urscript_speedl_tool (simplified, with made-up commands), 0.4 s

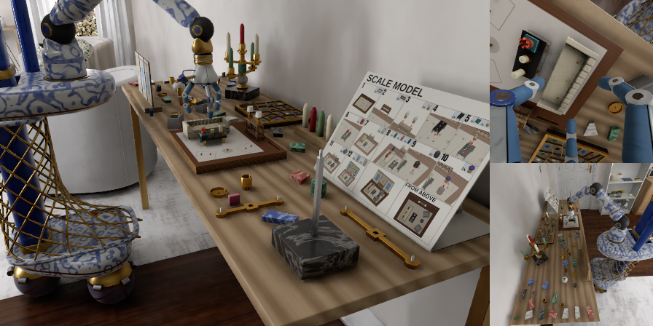R -131 366 1267, 0 100 -1, -36 1 93, 93, tips 0 -55 147, 48 27 147, -47 27 146. Base. Camera 1231, 0 40 92, 100 0 0

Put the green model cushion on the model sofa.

speedl(in_tool([-0.047, 0.081, -0.104, -0.03, -0.10, 0.59]), a=5)
rq_move(86)
set_thumb([0.000, 0.000, 0.000])
set_index([0.000, 0.000, 0.000])
set_middle([0.000, 0.000, 0.000])
set_base([0.000, 0.000, 0.000])
